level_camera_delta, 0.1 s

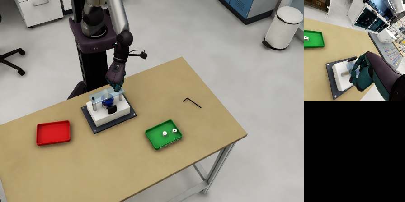R -93 1099 886, 1 100 2, -32 2 -95, 0, tips 18 35 106, 19 54 108, 7 44 63, -10 42 57, -22 41 51. Base. Camera 1255, 4 80 60, 100 -5 0

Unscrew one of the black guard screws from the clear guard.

R499501500499459500500t500508495i502491494m500501499r500500500l500501500 B500500500
